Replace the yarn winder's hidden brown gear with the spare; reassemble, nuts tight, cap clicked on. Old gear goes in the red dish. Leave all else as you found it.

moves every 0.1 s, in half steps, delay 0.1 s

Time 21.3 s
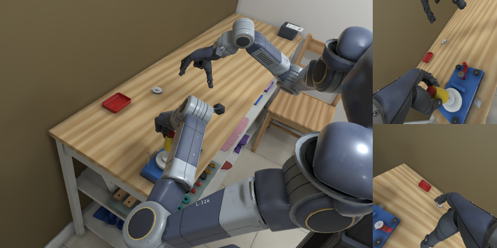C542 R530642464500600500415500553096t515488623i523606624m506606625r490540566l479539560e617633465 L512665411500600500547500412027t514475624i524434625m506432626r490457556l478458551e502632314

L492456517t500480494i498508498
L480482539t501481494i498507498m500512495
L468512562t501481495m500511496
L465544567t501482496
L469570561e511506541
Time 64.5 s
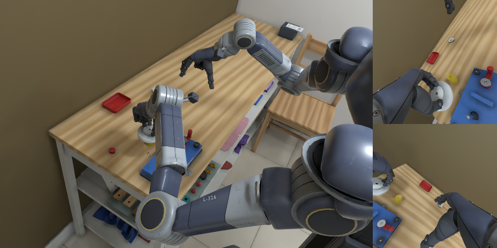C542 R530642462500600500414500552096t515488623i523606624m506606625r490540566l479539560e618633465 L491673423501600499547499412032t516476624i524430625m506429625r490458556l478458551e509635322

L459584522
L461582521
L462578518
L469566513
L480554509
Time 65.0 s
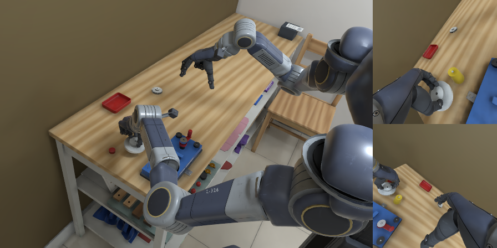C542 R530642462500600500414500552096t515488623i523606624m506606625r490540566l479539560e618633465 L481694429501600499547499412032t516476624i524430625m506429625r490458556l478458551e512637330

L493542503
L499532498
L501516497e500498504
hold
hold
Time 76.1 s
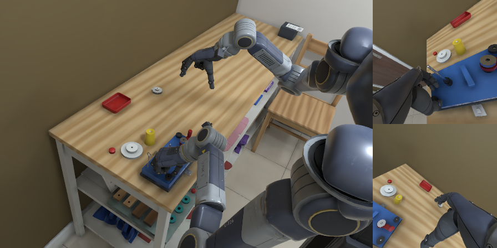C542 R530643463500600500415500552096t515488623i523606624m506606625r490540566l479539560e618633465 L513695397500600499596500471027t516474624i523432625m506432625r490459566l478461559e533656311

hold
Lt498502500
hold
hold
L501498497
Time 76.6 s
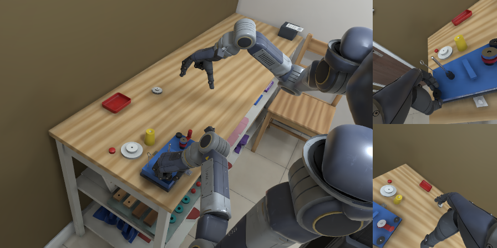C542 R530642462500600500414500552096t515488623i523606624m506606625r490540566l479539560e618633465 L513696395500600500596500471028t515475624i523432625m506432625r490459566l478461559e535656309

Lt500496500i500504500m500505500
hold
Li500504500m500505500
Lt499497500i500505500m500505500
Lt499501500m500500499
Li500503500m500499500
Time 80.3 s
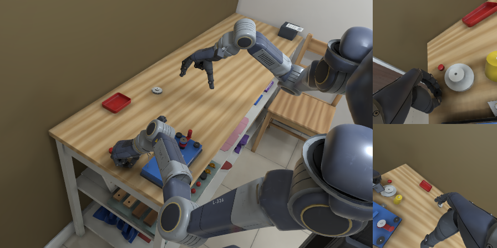C542 R530642462500600500414500552096t515488623i523606624m506606625r490540566l479539560e618633465 L476705411500600499596500471015t515468623i524437625m506440624r490457556l478458551e520645326

hold
hold
R500510489500504500500t500508501i500489501m500492500 Lt501489497i498507498m500504499
R498522481500508500500t500512501i500485501m500488500 Lt500499500i500501500m500501500
R497532473500510500500t500512501i501487500m500488500 Lt500501500i500498500m500499500
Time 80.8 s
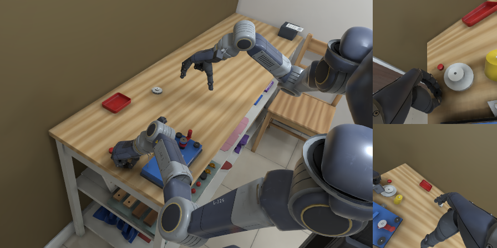C542 R530645461500600500416500554087t515495624i523595626m506599625r490540566l479539560e617634463 L476705411500600499596500471017t515470624i524436625m506440625r490457556l478458551e520645326

R497540467500514500500t500512500i501489500m500488500 Lt500502500i500497500m500497500
R496548460500516500500t500513500i500488500m500488500 Lt500503500i500496500m500496500
R495552458502518499500t500513500i500487500m500488500 L499494498t500508500i500493500m500490500r500501502l500501501
R495554458502518499500t500512500i500488500m500488500e489526474 L497474499t500508500i500493500m500490500r501503503l501503503
R495556457500518500500t500511500i500495500m500488500e489526474 L490452502502504499500r500502506l501502505
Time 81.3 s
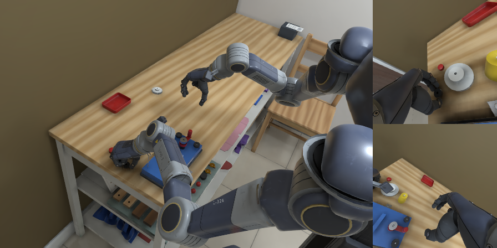C542 R528659451500600500426500567050t515514624i524577625m506581625r490540566l479539560e615643456 L476703411500600499596500471033t515477624i524429625m506430625r490459558l478460552e519645326

R495556457500518500500t500509500i500495500m500495500e487528471 L466440508500514500500t500503500m500496501r500501504l501501503
R495554457500518500500t500502500m500495500e487526469 L444438515500522500500l500500502
R494554459500518500500t500502500e487524469 L432440520500526500500r500500502l500500502
R494556459500518500500t501509498i499495499m500493498r500500499l500500499e486524467 L436444519500526500500
R496554460500518500500t500502500i500499500m500499500r500500501l501500500e484522468 L450456515503520501500r500500502
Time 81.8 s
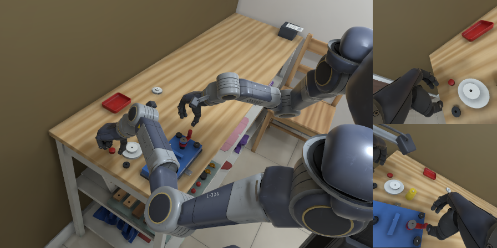C542 R526675439500600500439500579033t515523624i524571625m506571625r490540566l479539560e612650447 L462687416500600499588499453039t515480624i524427625m506426625r490460563l478461557e511636328

R497550462500516500500t500509498i500495499m500495499r500500499l500500499 L465468510503514501500r500500502l501500502
R499544472500512500500t499496501i500502501m500502501r500500501l500500501 L484484503r500500502
R499540483500508500500 L497494499r500500502
R501534491t500495501 Ll500500501
R501524497i500501500 Lr500500501
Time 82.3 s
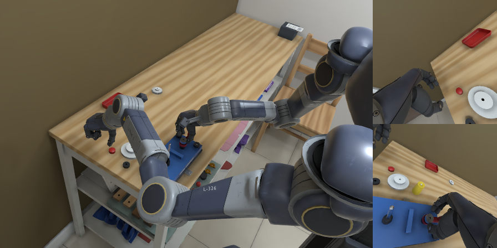C542 R525687433500600500447500585033t515523624i523571626m506571625r490540566l478539560e610654441 L457682417500600500585500447039t515480624i524427625m506426625r490460565l479461559e508632329

R502512499l500500499
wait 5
R501498497
hold
hold
hold
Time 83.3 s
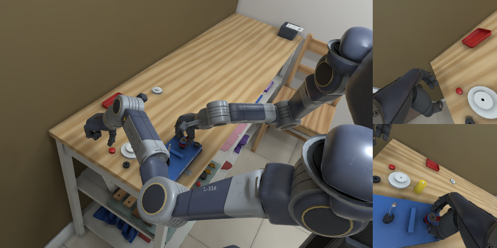C542 R525689433500600500447500585034t515523624i523571626m506571625r490540566l478539559e611654440 L457683417500600500585500447039t515480624i524427625m506426625r490460566l478461559e508633329

R502502499502500506500t500505500i500494500m500495500
R504502498505500511500
R505502496508500514500t500505500i500494500m500495500e520500502
R505502496509500516500t500504500i500494500m500495500
R503502497t500504500i500494500m500495500
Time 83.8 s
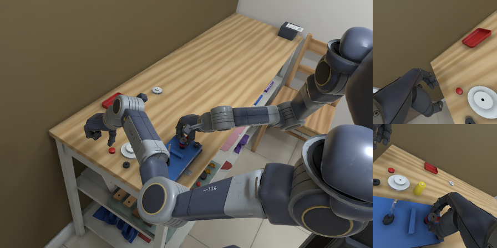C542 R525689433490599505447490584022t515528624i523565626m506565625r490540566l478539559e616654440 L457683417500600500585500447039t515480624i524427625m506426625r490460566l478461559e508633329

Rt500499500i500499500m500495500
R501502497498500501500t500501500i500497499m500499500
R501500497500498500500t501511497i499492498m500495498r500500499l501500499
R503500497502484499500t502522493i498487496m500491496r500500497l501501497
R503500497504470498500t503525491i498486495m500489495
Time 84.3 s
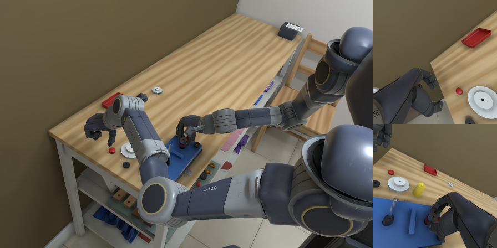C542 R525690433489599505443489581017t515530624i524562626m506562625r490540565l479539558e617653442 L457683417500600500585500447039t515480624i524427625m506426625r490460566l478461559e508633329

R503498497504464498500t502519494i498489496m500491496r500500497l501500497
R503498497504462498500t500520494i498488496m500491496r500500497l500500498
R504498494504462498500t499522492i497487495m500490495l500500498
R504498494504464498500t498524491i497485495m500488495r500500497l500501498 L501498497
R504500494504462498500t496525490i497483494m500487494l501501498e511456545
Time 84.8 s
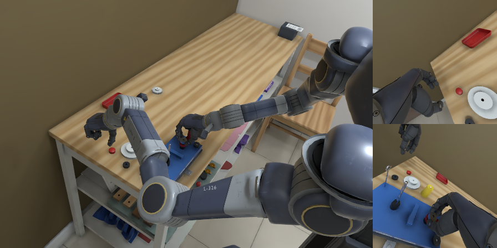C542 R526690433489599505419488557016t520532624i523563626m506562625r490540561l479540554e623644453 L457683418500600500585500447039t515480624i524427625m506426625r490460566l478461559e508633329

R504498494504462498500r500501497l500501498
R505498496504462498500t494523491l500501498
R505498496504462498500
R505498496504462498500t491522491i498482493r500501498l500501499
R505498496504462498500
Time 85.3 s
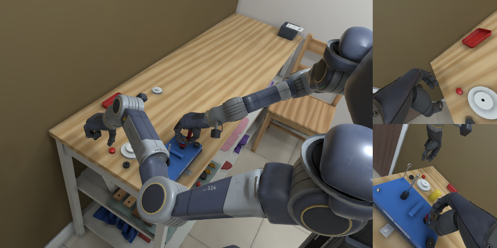C542 R526690433489599505404488525014t523533623i524564626m506562625r490541558l478541552e624631465 L457683417500600500585500447039t515480624i524427625m506426625r490460566l478461559e508633329

R505498496506460498500t488522491e482434545
R505498496506460498500t488522491r499501499l500500499
R506498498504462498500
R503498503504466498500i497486495m499483492
R502498506504480498500t501522492i497488496m498481492
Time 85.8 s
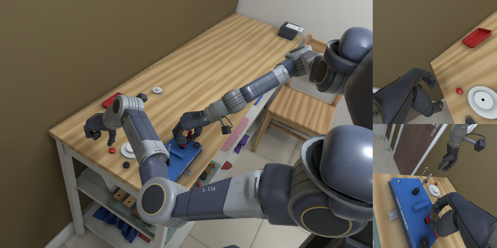C542 R526690432488599505401489489015t510533623i524559625m507566626r490543556l478542551e619614475 L457683417500600500585500447039t515480624i524427625m506426625r490460566l478461559e508633329

Rt504522491m498481491
R503498507502500499500
hold
R502498499500500500500
Rt504522492
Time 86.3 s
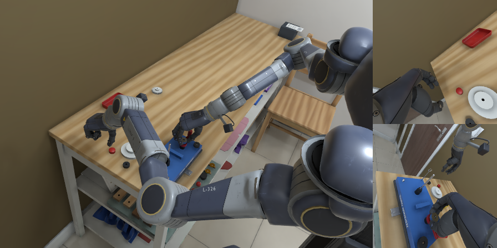C542 R526690432489599504402489485015t511532623i524559625m506566626r490543556l478542551e618612475 L456683417500600500585500447039t515480624i524427625m506426625r490460566l478461559e508633329

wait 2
Rt504520493i498490496m500484493
Rt502509498i499496499m500493498
Rt500499500i500501500m500501500
Rt500498500i500502500m499502500
Rt500497500i500503500m500503500
Rt500496500i500503500m500503500
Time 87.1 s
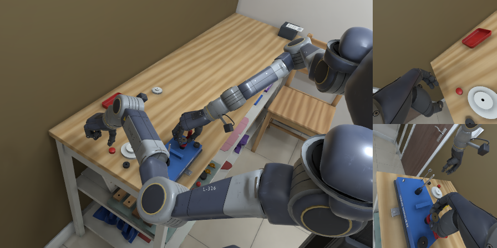C542 R526690432489599504402489485020t511531623i524562626m506568626r490543556l478542551e618612476 L457682417500600500585500447039t515480624i524427625m506426625r490460566l478461559e508633329

Ri500503500
hold
Rm500499500
R500498500498500496500t502499500i500502499m500498499r500500503l500498504
R498496505499500492500t503499501i500502500r500499504l500499503
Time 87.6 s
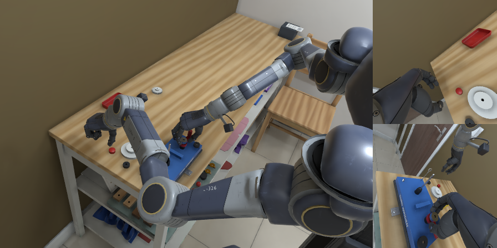C542 R526690432489599504402490486026t511527623i524566625m506570626r490543556l478542551e617611476 L457683417500600500585500447039t515480624i524427625m506426625r490460566l478461559e508633329

R495494504496500486500r500498507l501498506
R494494501493502483500t502499501
R495496498495530489500r500499503l501499504e483516496
R499496498498566496500r500500502
R522496515500558500500r500500502l500500502
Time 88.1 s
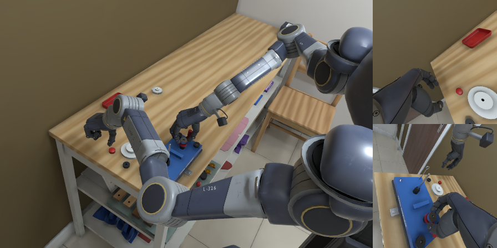C542 R525689433500600500400500502028t515526625i524568626m506569625r490540563l479539558e612613475 L456683417500600500585500447039t515480624i524427625m506426625r490460566l478461559e508633329

R542496532501524502500e551510493
R530500509
R507502471r500500501
R495502443i498489498
R494500431i499486498
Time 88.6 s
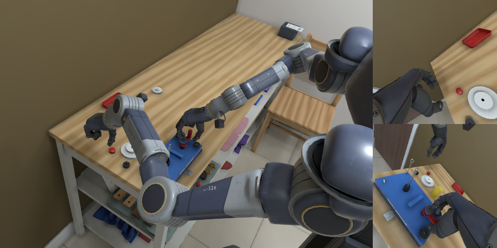C542 R529689434499600501402499522033t515525625i524578627m506569625r490541566l478539559e616618473 L457683418500600500585500447039t515480624i524427625m506426625r490460566l478461559e508633329

R474498448i499485497m501497499
R445500482m501490498e436502497
R455498521i501502501m500494499
R489498546i501505502m500499500
R508500555i501505501
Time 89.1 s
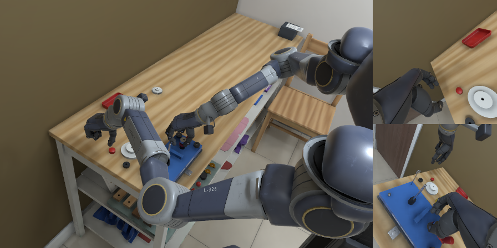C542 R520688430500600500402500520026t517525625i523565625m506567625r490541566l478539559e608619473 L457683417500600500585500447039t515480624i524427625m506426625r490460566l478461559e508633329

R513500562
R536502548t490504499
R561502515t488512498e560490503
R549500473t496505499
R512498451t499501500
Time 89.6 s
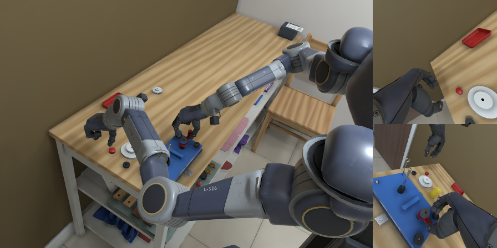C542 R530689438500600500402500521028t515526624i524568625m506568625r490541566l478539559e620616474 L457683418500600500585500447039t515480624i524427625m506426625r490460566l478461559e508633329

R494498435
R492498421
R471500447i501488499
R444500480m501490498e433504496
R457498522i500499500
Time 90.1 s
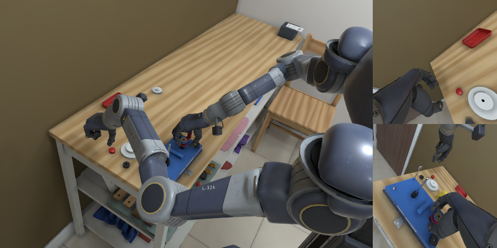C542 R524689427500600500402500521028t514526624i524568625m506570626r490541566l478539559e609623471 L457682417500600500585500447039t515480624i524427625m506426625r490460566l478461559e508633329

R491500545m500499500
R508500555
R511500563m500501500
R536502548t490503499
R562502517t488511499e562490502
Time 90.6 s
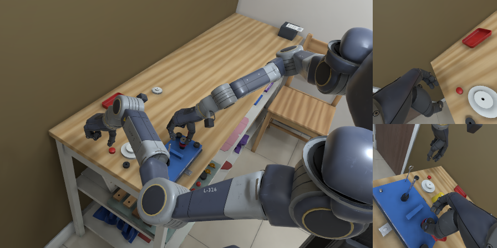C542 R523688438500600500402500521035t520518625i524568625m506568625r490541566l478539559e616617474 L457682417500600500585500447039t515480624i524427625m506426625r490460566l478461559e508633329

R547500473t496505499
R511496450t499501500
R494498435
R490498420
R470498445i501488498
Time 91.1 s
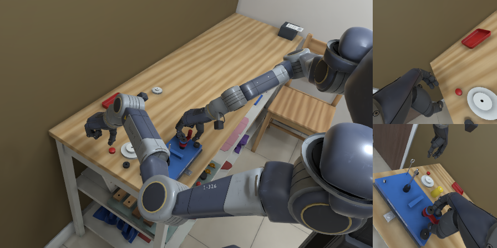C542 R528689432499600501402499522034t514526624i524576626m505574626r490541566l478539559e616623471 L457683418500600500585500447039t515480624i524427625m506426625r490460566l478461559e508633329

R446500480m501491498e434502498
R456500523i500499500
R490500548i500501501m500499500
R508498555
R513498562
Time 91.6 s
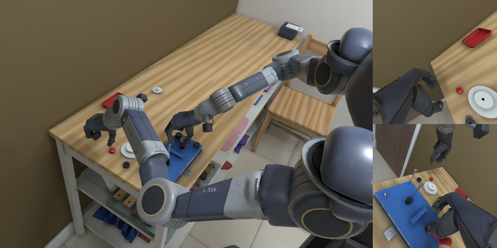C542 R521688432500600499402500520029t523524625i524568626m506568625r490541566l478539559e611621472 L457683417500600500585500447039t515480624i524427625m506426625r490460566l478461559e508633329

R535500546t490504499
R561500515t488512498e561490500
R549502473t496505499e536508493
R512498451t499501500e491524489
R494498435i500499499e469534487
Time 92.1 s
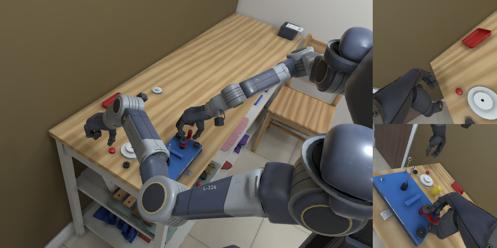C542 R530689438499600501402499522028t514526624i523570626m506568625r490541566l478539559e621620472 L457683418500600500585500447039t515480624i524427625m506426625r490460566l478461559e508633330

R490498420e461536484
R470500445i501488498e448524490
R446500480m501491498e436506497
R456498523i500499500
R491500545m500499500
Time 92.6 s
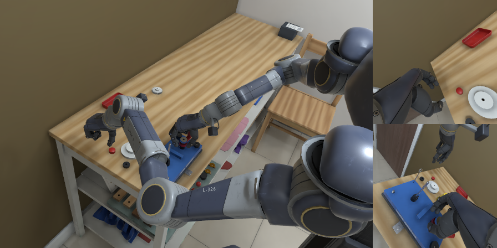C542 R521688428500600500402500520027t514526624i524567625m506568625r490541566l478539559e609624470 L457682417500600500585500447039t515480624i524427625m506426625r490460566l478461559e508633329

R508500555
R511500561i500501500
R518502532t490503500
R524502485t486511499
R519500464t493509498e501514493
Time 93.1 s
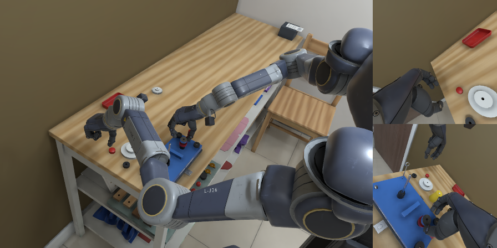C542 R524688437500600500402500521031t516522625i524568625m506568625r490541566l478539559e616622471 L457682417500600500585500447039t515480624i524427625m506426625r490460566l478461559e508633329

Rt497504499
Rt501500500
Rt503498501
hold
hold
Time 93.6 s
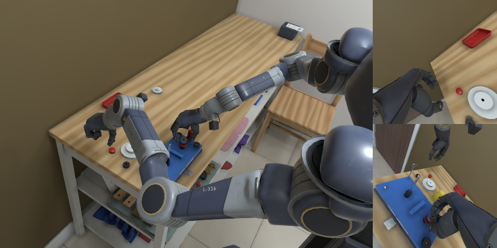C542 R525688433500600500402500520027t514526624i524568625m506568625r490541566l478539559e616623471 L457682417500600500585500447039t515480624i524427625m506426625r490460566l478461559e508633329

R501500497
hold
R503500497
hold
R501500497
hold
R509500505
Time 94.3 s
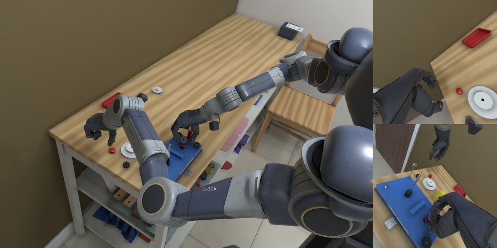C542 R525689433500600500402500520028t515525625i524568625m506568625r490541566l478539559e616623471 L457682417500600500585500447039t515480624i524427625m506426625r490460566l478461559e508633329

R530500524
R538498523
R520500491
R500500454i498491499
R496500434i499489499e464530487
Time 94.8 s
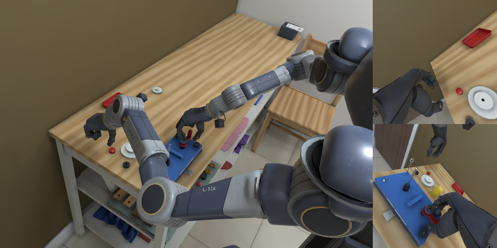C542 R529689435499600501402499521032t515525625i524578626m506568625r490541566l478539559e621623470 L457683418500600500585500447039t515480624i524427625m506426625r490460566l478461559e508633329

R486500441i499485498e456524488
R458502463i499487498e440514493
R446500506i500499500m501492498
R471498534i501504501m500498500
R500498552m500501500
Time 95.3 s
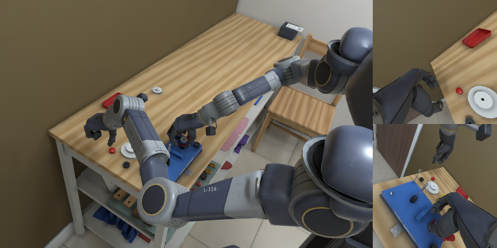C542 R520689429500600500402500520026t515525625i523564625m506567625r490541566l478539559e611625470 L457682417500600500585500447039t515480624i524427625m506426625r490460566l478461559e508633329

R512500558m500501500
R513500547t492504499i500501500
R518502501t491512498
R523502462t497507499e505516491
R515498468t500501500e500510496
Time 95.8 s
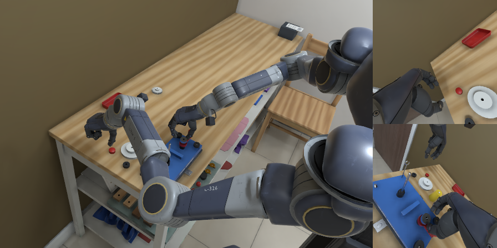C542 R524689436500600500402500520028t514525624i524568625m506568625r490541566l478539559e617624471 L457683418500600500585500447039t515480624i524427625m506426625r490460566l478461559e508633329

hold
Rt502499500
Rt501499500
R502500499t501505500i500495500m500495500
hold
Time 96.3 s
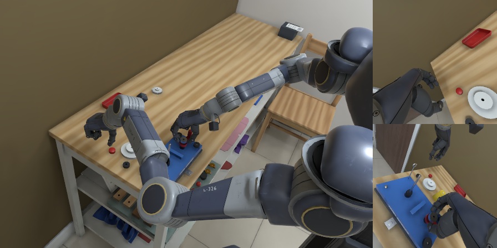C542 R525689433500600500402500520027t515526624i524568625m506568625r490541566l478539559e617624470 L457682417500600500585500447039t515480624i524427625m506426625r490460566l478461559e508633329

Ri500495500m500495500
Rt500499500i500499500m500495500
Rt500499500m500495500
Rt501507498i499496499m500498499
Rt501517495i499492497m499495497r500500497l501500498
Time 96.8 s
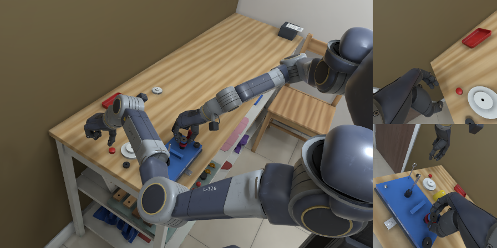C542 R525689433500600500402500520021t515527625i524564626m506562626r490541566l478539559e617624470 L457683417500600500585500447039t515480624i524427625m506426625r490460566l478461559e508633329

hold
R501498497500488500500t502517495i499491497m500493497r500500497l501501497
R501500497500460500500m500493497r500500497
R501500497500442500500t503517495l501501498
R503496497500450500500t503519494i498490497r500500497l500500498e459402532
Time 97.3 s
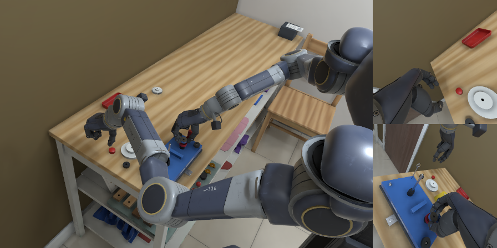C542 R525689433500600500400500500017t514530624i524563625m506562625r490541562l479540556e614613475 L457682417500600500585500447039t515480624i524427625m506426625r490460566l478461559e508633329

R502494495500460500500i498489497m500493497l500500498
R502492495500466500500t501521493i498487496m500492496r500501497l500500498
R502488495498472501500t500522492i498486495m500491496l500501498
R502480495498482501500t498522492i498485495r500501497l500501498
R500468496500490500500t497521492r500501498l500501498
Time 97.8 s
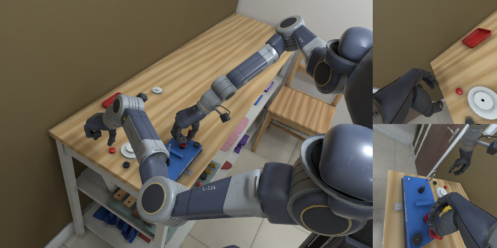C542 R525689434500600500406500467016t519532624i524564626m506561625r490541558l478541553e602591479 L457683418500600500585500447039t515480624i524427625m506426625r490460566l478461559e508633329

R502454499500498500500t497519493i498486496m500492496r500501498
R498456512500506500500t498514495i498490497m500494497r500501499l500501499
R491466534500520500500t500514495r500501499
R486480549500530500500
R484492559500534500500t502515495
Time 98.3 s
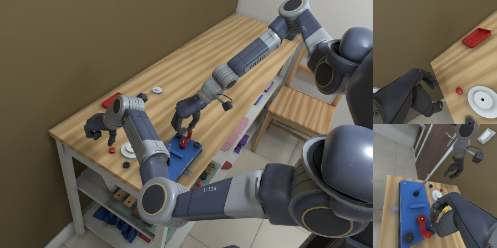C542 R523678439500600500403500474016t514531624i525562625m506562625r490543556l478542551e605583479 L457683417500600500585500447039t515480624i524427625m506426625r490460566l478461559e508633329

R485510561500534500500
R484540559502534499500
R484566555502534499500
R485578552501532502500t503518495i497490497m500492497e504592490
R487576547501526502500t503520493i497489496m500491496e498580486
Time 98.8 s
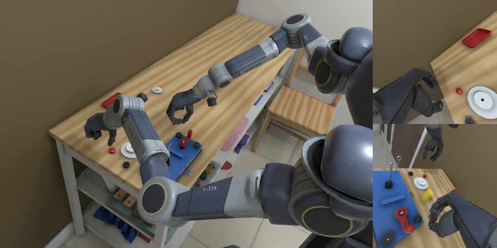C542 R519689455500600499400500507016t514531624i525562625m506562624r490543556l478542551e610601478 L457682417500600500585500447039t515480624i524427625m506426625r490460566l478461559e508633329

R491564534502520499500t503522492i497487495m500490496e496566484
R493550520502514499500e496554484
R499540507e495538487
R502528499t502520493i497488496m500491497e494524492
R501512497501500502500t502515496i498490497m500494498e497508497
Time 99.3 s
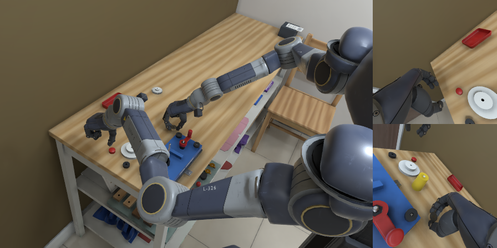C542 R517704463500600500402500520016t515531624i524563625m506562624r490543556l478542551e609614475 L457682417500600500585500447039t515480624i524427625m506426625r490460566l478461559e508633329

R501502497
hold
hold
Rt501509497i498494498m500496498
Rt500501500i500499500m500499500
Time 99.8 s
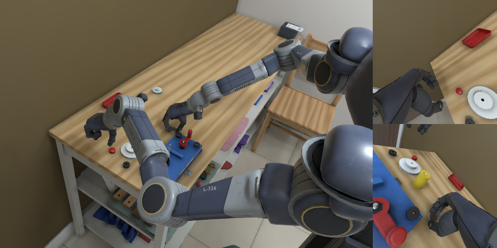C542 R517705463500600500402500520017t515531624i524563625m506562625r490543556l478542551e609614475 L457683417500600500585500447039t515480624i524427625m506426625r490460566l478461559e508633329

Rt500499500i500501500m500501500
Rt500498500i500502500m500503500
Rt500497500i500504500m500504500
Rt500494500i500506500m500506500r500499501l500499501
Rt500486500i500513500m500512500r500499502l500500503
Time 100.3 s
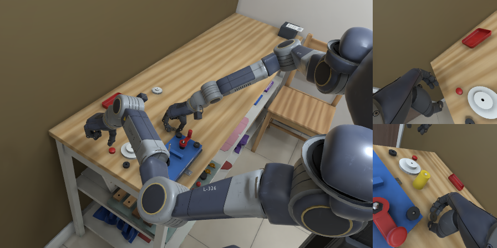C542 R517705463500600500402500520025t515527624i525567626m505566625r490543556l478542551e609614475 L457683417500600500585500447039t515480624i524427625m506426625r490460566l478461559e508633329

Rt500485500i499513499m501510500r500498506l500499504
Rt500487499i498511499r500499504l501498506
Ri499503499
R501490497t500499500i500498500r500500502l500499502
R502470495t500504501i501496501l500500502
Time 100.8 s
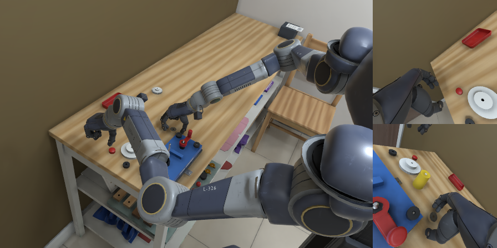C542 R517705462500600500402500520051t515512623i523579625m506576625r490541561l478540557e609614475 L457683417500600500585500447039t515480624i524427625m506426625r490460566l478461559e508633329

R504448490500502500500t500505501r500500502
R507432475500506500500t500504500r500500502
R510422463500508500500r500500502
R513418460502508499500r500500502l501499501e510470509
R515426452502510499500r500500502e501476506
